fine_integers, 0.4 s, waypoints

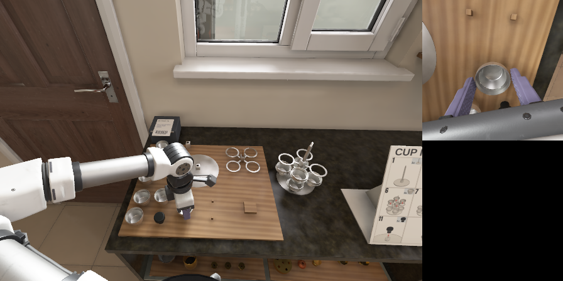R 585 -25 47, 0 0 -100, -100 -3 0, 57. Base. Head -15 43. Camera 250 -22 635, 71 -19 -68, -26 -97 0
58544,-2507,4663,-22490,21865,-1,5681,0,0,0,-2632,7494

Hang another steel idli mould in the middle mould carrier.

58609,-2741,5548,-22496,21859,-11,4357,-6,-13,0,-2634,7495
